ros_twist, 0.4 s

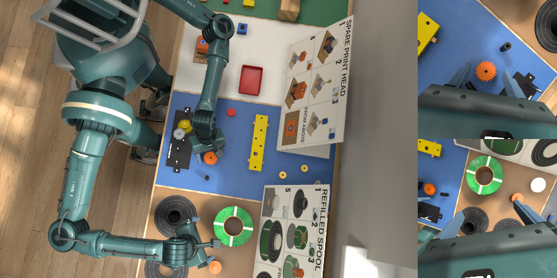R 378 -489 172, 29 17 -94, 50 -86 0, 110. L 358 -214 44, 17 -35 -92, -90 -44 1, 70. Base. Camera 382 -445 1368, -3 22 -98, 99 16 1

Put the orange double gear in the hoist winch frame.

right_twist: {linear: {x: 0.000, y: 0.000, z: 0.000}, angular: {x: 0.00, y: 0.00, z: 0.00}}
right_gripper: {position: 0.110}
left_twist: {linear: {x: 0.000, y: 0.001, z: -0.040}, angular: {x: 0.00, y: 0.00, z: 0.00}}
left_gripper: {position: 0.070}
cmd_vel: {linear: {x: 0.000, y: 0.000}, angular: {z: 0.000}}
